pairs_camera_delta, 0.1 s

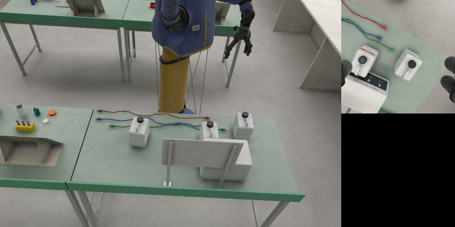R 430 -388 1710, -5 68 73, 92 -25 30, 131, tips 0 -78 178, 15 76 179, -15 76 179. Base. Camera 1577, 5 -69 -73

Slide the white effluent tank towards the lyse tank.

position x=-21 y=+57 z=+16 rotation rx=-0.7 ry=+2.7 rz=+2.5 grip=+6 thumb thumb_x=+0 thumb_y=-3 thumb_z=-1 index index_x=+0 index_y=+4 index_z=-1 middle middle_x=+0 middle_y=+4 middle_z=-1 | base forward=+0 left=+0 turn_left=+0.0
